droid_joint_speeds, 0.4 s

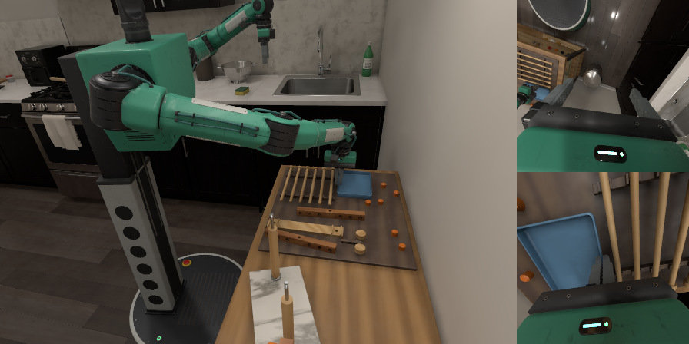R joints 72 -6 -101 47 82 -72 -23, 662 92 846, 0 0 -100, -98 19 0, 2. L joints -16 87 44 119 101 -116 30, 382 503 1239, 0 0 -100, 0 100 0, 110. Torso joints 739. Base. Camera 485 -936 1504, -11 86 -51, 99 8 -8

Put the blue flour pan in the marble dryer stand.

[0.12, 0.16, -0.02, 0.33, 0.04, -0.05, 0.15, 1.00, 0.00, 0.00, 0.00, 0.00, 0.00, 0.00, 0.00, 0.00, 0.000, 0.000, 0.000, 0.000]
